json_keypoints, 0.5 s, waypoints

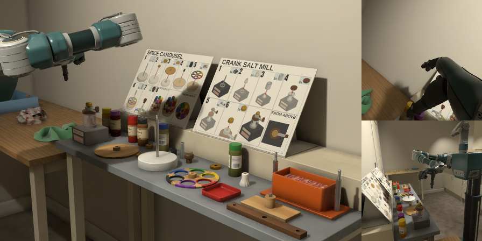R 465 149 313, 51 47 -72, 71 24 66, 96, tips 15 -12 123, 23 106 124, 6 106 125, -10 40 66, -21 39 60. Camera -644 -1472 569, 71 66 -24, 68 -73 0
{"arm": {"points": [404.0, 92.3, 399.2, 424.0, 135.0, 274.5, 506.2, 163.2, 351.3], "thumb": [15.1, -12.3, 123.0], "index": [23.3, 105.6, 124.3], "middle": [6.2, 106.3, 125.3], "ring": [-10.2, 39.9, 66.1], "little": [-21.1, 38.8, 60.0]}}

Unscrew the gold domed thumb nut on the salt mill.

{"arm": {"points": [410.7, 40.2, 349.8, 412.1, 84.2, 224.0, 515.6, 58.5, 269.6], "thumb": [14.9, -12.0, 123.1], "index": [23.1, 105.6, 124.3], "middle": [5.9, 106.3, 125.3], "ring": [-10.3, 40.0, 65.8], "little": [-20.8, 38.8, 60.0]}}
